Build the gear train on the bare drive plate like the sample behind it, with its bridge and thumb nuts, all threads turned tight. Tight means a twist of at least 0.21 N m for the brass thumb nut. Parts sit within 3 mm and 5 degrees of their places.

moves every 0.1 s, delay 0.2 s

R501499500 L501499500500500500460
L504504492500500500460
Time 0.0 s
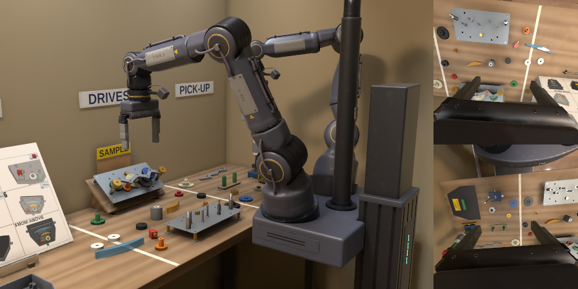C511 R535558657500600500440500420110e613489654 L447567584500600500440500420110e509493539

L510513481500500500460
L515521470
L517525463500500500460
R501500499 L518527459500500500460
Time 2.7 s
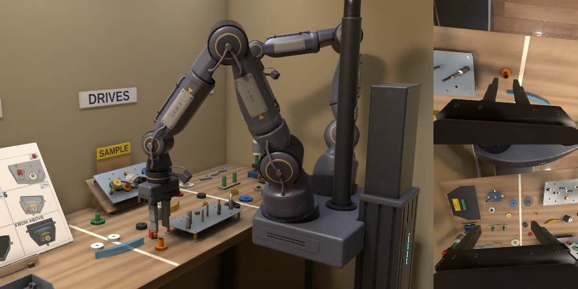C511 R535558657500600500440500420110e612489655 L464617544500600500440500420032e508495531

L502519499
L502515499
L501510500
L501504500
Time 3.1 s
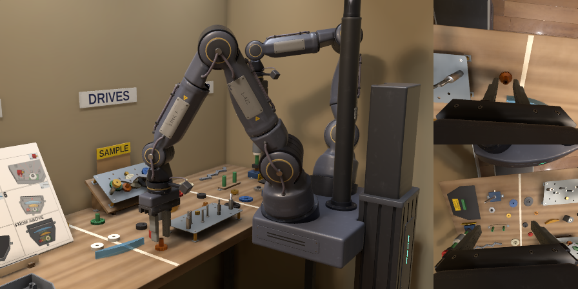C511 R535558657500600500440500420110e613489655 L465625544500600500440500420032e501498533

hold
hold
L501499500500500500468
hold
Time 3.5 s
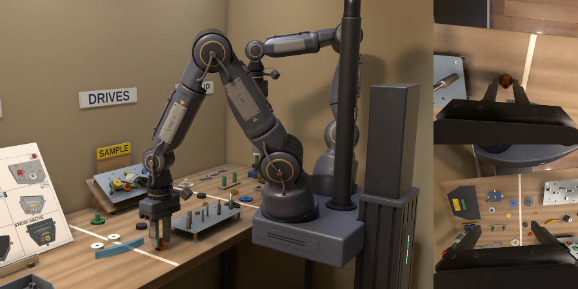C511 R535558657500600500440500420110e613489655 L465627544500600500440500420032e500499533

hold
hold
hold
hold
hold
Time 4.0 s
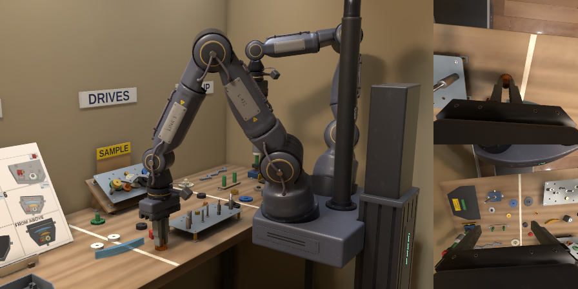C511 R535558657500600500440500420110e613489655 L465627544500600500440500420013e500499533

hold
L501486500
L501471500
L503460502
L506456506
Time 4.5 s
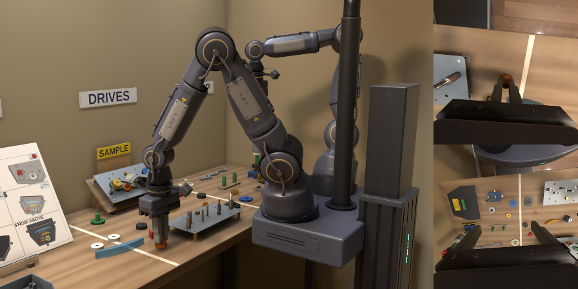C511 R535558657500600500440500420110e613489655 L465619544500600500440500420013e505496532

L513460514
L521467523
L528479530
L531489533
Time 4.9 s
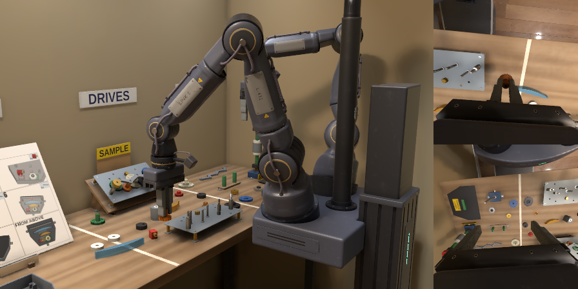C511 R535558657500600500440500420110e612489655 L470604550500600500440500420013e521490527

L532497535
L532501536
L530505533
L526509528501500500500
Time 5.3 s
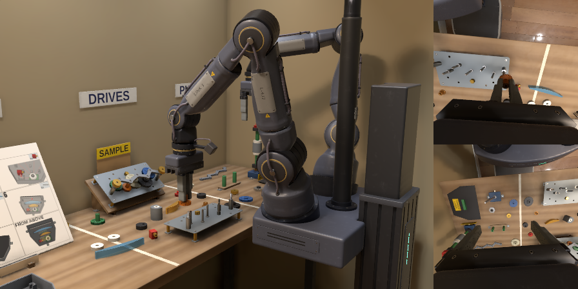C511 R535558657500600500440500420110e612489655 L484602566500600499440499420013e525490526

L518513519
L510514511
L504509503
L502503500
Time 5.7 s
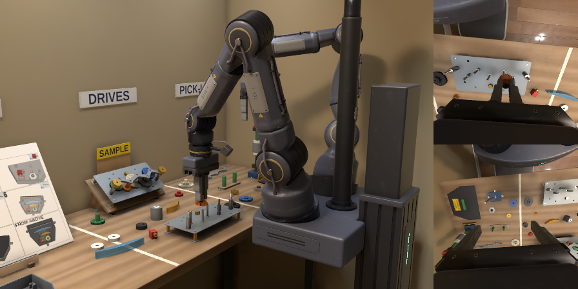C511 R535558657500600500440500420110e612489655 L491607574500600500440500420013e520490530

hold
hold
hold
L501501499
L501502499
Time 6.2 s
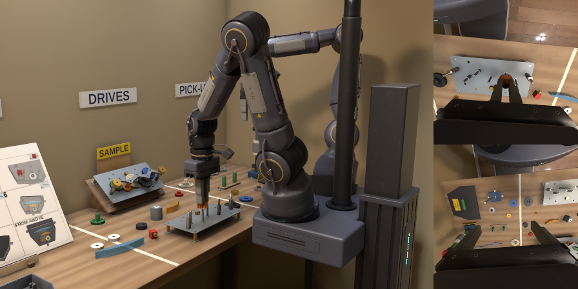C511 R535558657500600500440500420110e612489655 L492608575500600500440500420013e519490531

L501504499
L501505499
L502505500
L502505500
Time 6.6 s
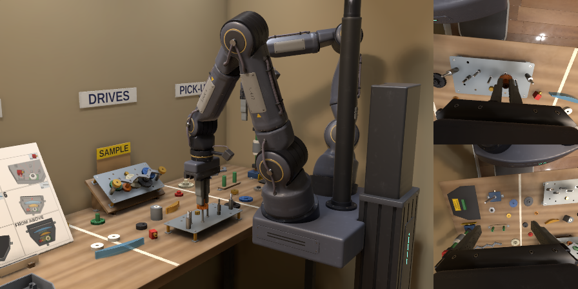C511 R535558657500600500440500420110e612489655 L492610574500600500440500420013e518490532

L501505499
L501505499
L501505499
L501506499
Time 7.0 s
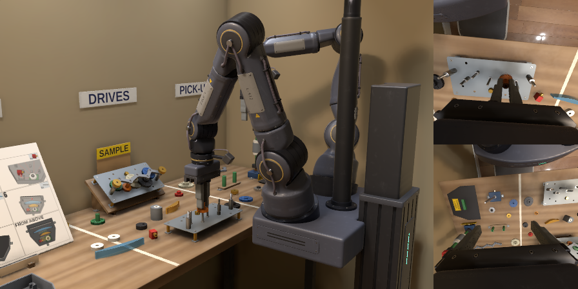C511 R535558657500600500440500420110e613489655 L492612575500600500440500420013e516491534

L501506499
L501505499
L501505499
L501505499
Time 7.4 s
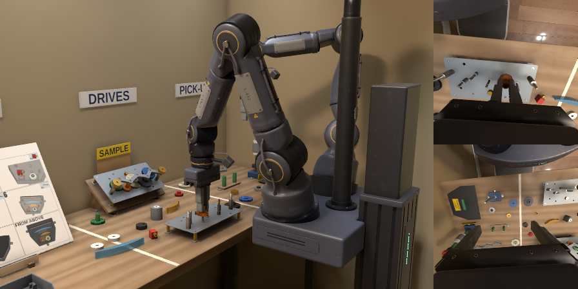C511 R535558657500600500440500420110e613489655 L492614575500600500440500420013e513491535

L501505499
L501505499
L501506499
L501506499
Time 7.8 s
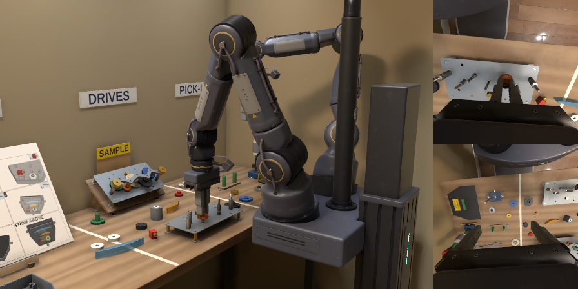C511 R535558657500600500440500420110e613489655 L492617575500600500440500420013e511492537

L502505499
hold
hold
L501499500
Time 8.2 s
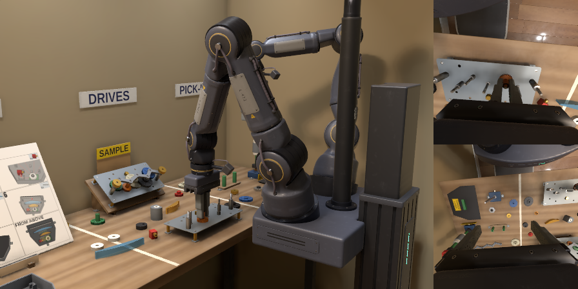C511 R535558657500600500440500420110e613489655 L492619575500600500440500420013e509493539

hold
hold
hold
L501500499500500500510
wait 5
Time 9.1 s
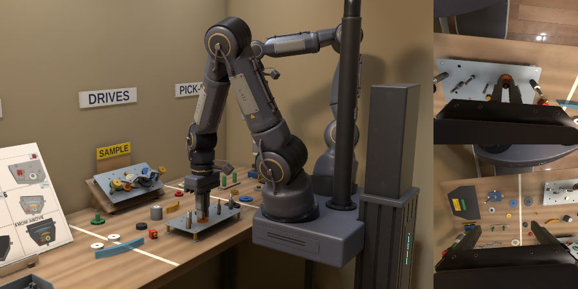C511 R535558657500600500440500420110e613489655 L492619575500600500440500420023e509493539

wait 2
L501485500
L498471500500501500509
L485468502501505501500
L469474506501509502500
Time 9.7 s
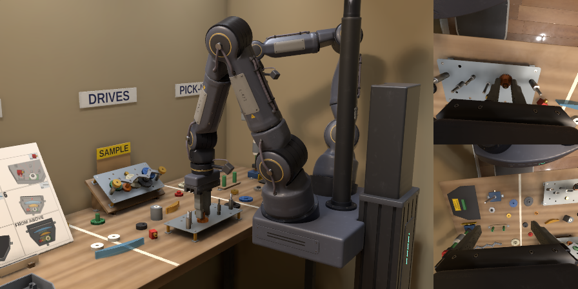C511 R535558657500600500440500420110e613489655 L492613575500600500439500421023e515491534

L457484509502512502500
L452493510502514502500
L450498510502515502500
L451499510502515502500
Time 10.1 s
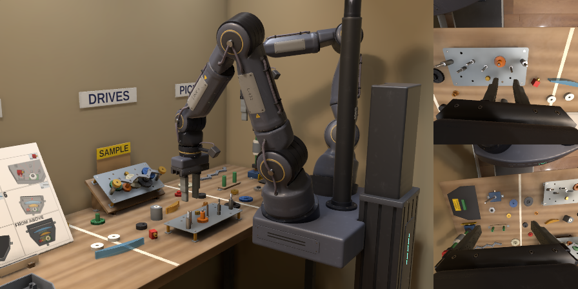C511 R535558657500600500440500420110e613489655 L477605578498600503428500430032e513492534

L450499510502514502500
L449499510503515502500
L451500510503515502500
L451500510503515502500
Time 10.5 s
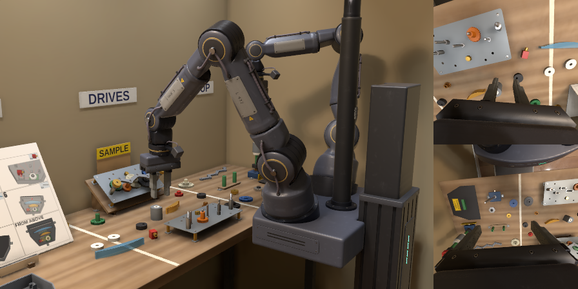C511 R535558657500600500440500420110e613489654 L455605582497600506415501448032e500497539

L450499511503515502500
L451499511503514502500
L452501510503514502500
L452504510503515502500
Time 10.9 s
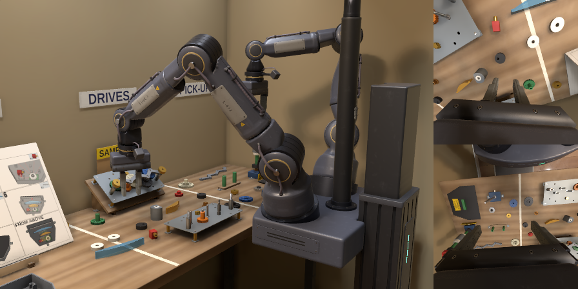C511 R535558657500600500440500420110e613489654 L433605587497599511405501468032e488507543

L459512509503513501500
L466519507502512501500
L480521504501508501500
L492518502501503501500
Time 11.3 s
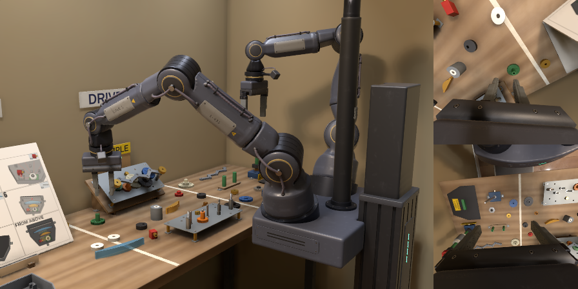C511 R535558657500600500440500420110e613489654 L413609591499599516401501489032e475522547

L499510501501501501500
hold
L501499500
hold
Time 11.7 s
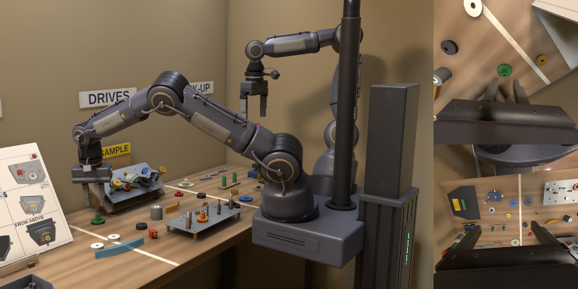C511 R535558657500600500440500420110e613489654 L409616592499599517400500495032e472526547

L501500500
L503507500
L505515500
L505518500
L503517500
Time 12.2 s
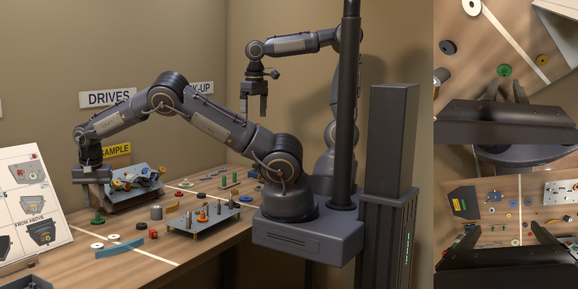C511 R535558657500600500440500420110e613489654 L410618592499599517400500494032e472527547

L501514500
L501510500
hold
L501500500
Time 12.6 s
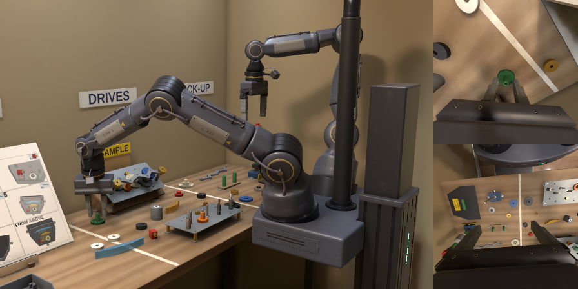C511 R535558657500600500440500420110e613489654 L410626592499599517400500494032e470530548

hold
L501499500500500500468
hold
hold
hold
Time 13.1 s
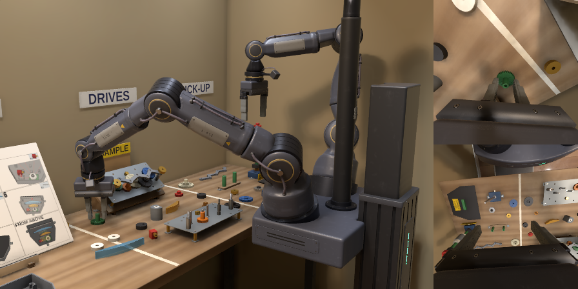C511 R535558657500600500440500420110e613489654 L410626592499599517400500494031e470530548

hold
hold
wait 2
L501483500
L502467500500501501500
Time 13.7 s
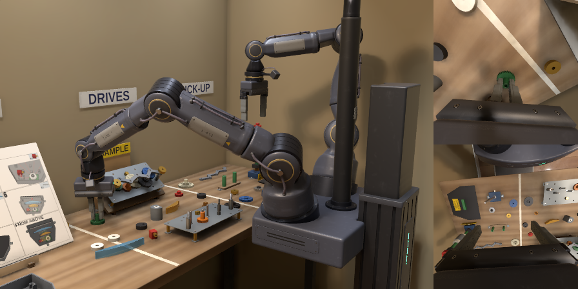C511 R535558657500600500440500420110e613489654 L410626592499599517400500494013e470530548

L506457499500506501500
L512455497500511500500
L522460494500515499500
L533468491500517499500
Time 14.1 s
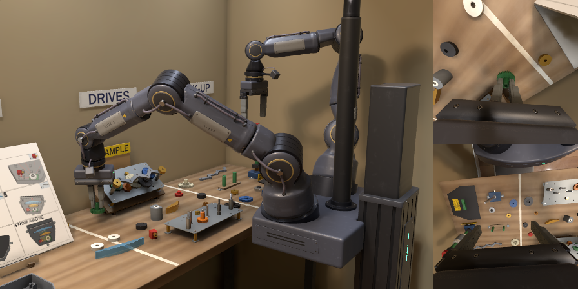C511 R535558657500600500440500420110e613489654 L412613592499599517400499500013e475521545

L541481488500518500500
L546491487500518500500
L549496487500518500500
L549499486500518500500
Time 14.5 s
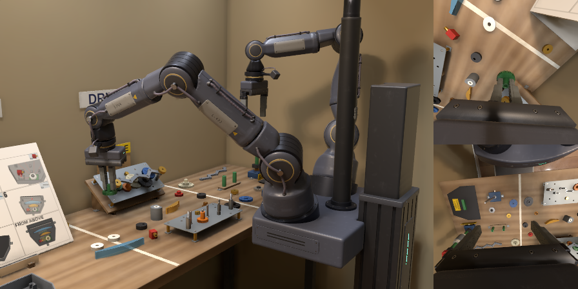C511 R535558657500600500440500420110e613489654 L426601588504599517403499526013e485510537

L548499487500518499500
L548499486500518499500
L548499487500518500500
L547500486500517500500
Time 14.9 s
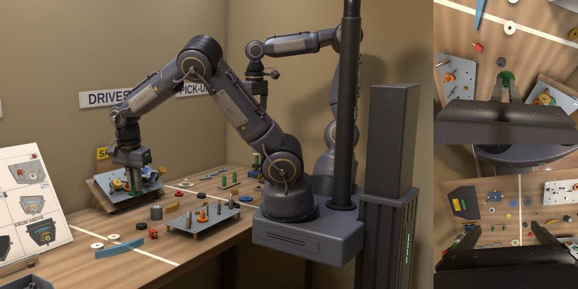C511 R535558657500600500440500420110e613489655 L450601581509599515416500554013e497501531

L548500486500518500500
L547501487499517499500
L546504487499517499500
L541508488500516500500
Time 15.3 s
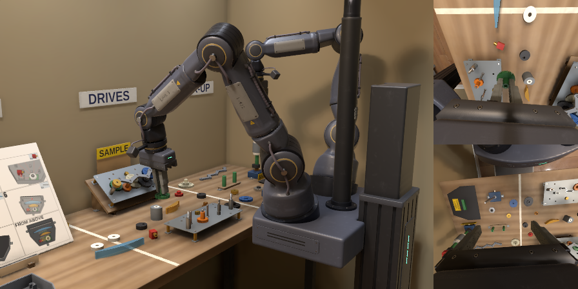C511 R535558657500600500440500420110e613489655 L468601576512599512431499572013e509495527

L528513491500511500500
L516515495500505499500
L507509498
L503502499500500500500
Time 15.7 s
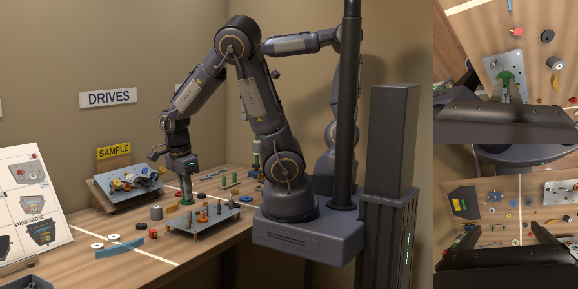C511 R535558657500600500440500420110e612489655 L483606571514599509447500585013e513494526

hold
hold
L500500500
L500501500
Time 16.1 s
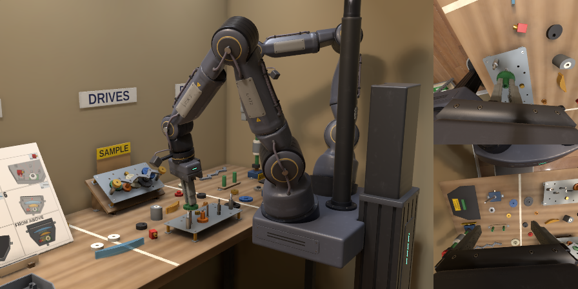C511 R535558657500600500440500420110e612489655 L484607571515599509447500585013e513494526

L500502500
L501504500
L501505500
L501505499
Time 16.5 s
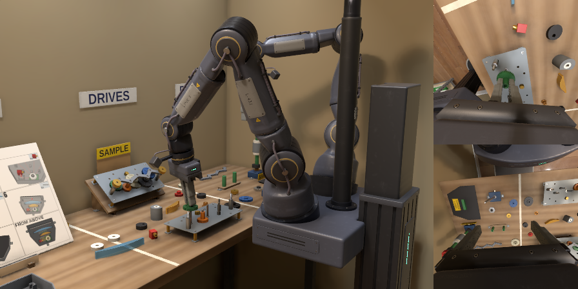C511 R535558657500600500440500420110e612489655 L483608571514599509447500585013e512494526

L501505499
L501505500
L501505500
L501505500
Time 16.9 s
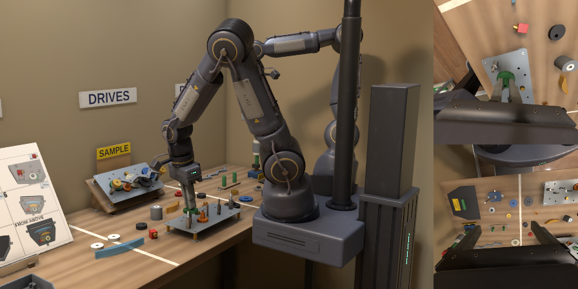C511 R535558657500600500440500420110e612489655 L483611571515599509447500585013e510495526

L501505500
L501505500
L501505500
L501505500
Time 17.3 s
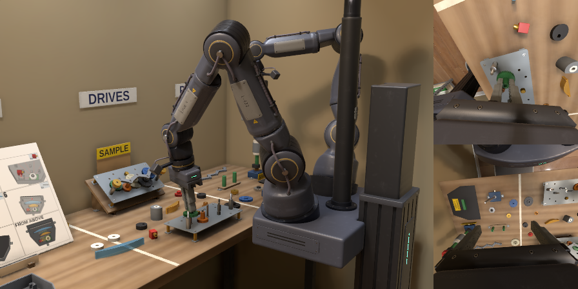C511 R535558657500600500440500420110e612489655 L484613571515599509447500585013e507496527

L501505500
L501505500
L501505500
L501504500
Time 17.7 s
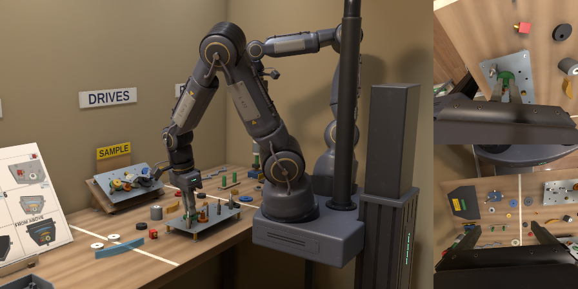C511 R535558657500600500440500420110e612489655 L484616571515599509447500585013e505497527

L501504500
L501505500
L501504500
hold
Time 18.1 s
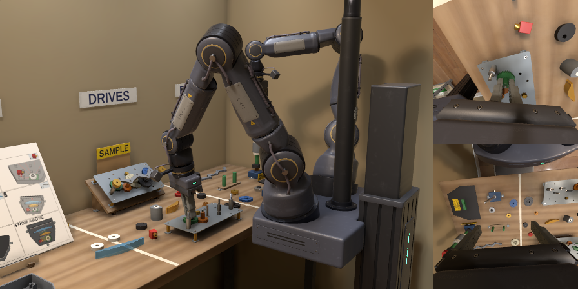C511 R535558657500600500440500420110e612489655 L484618571515599509447500585013e503498527

hold
L501499500
hold
hold
hold
L501499500500500500510
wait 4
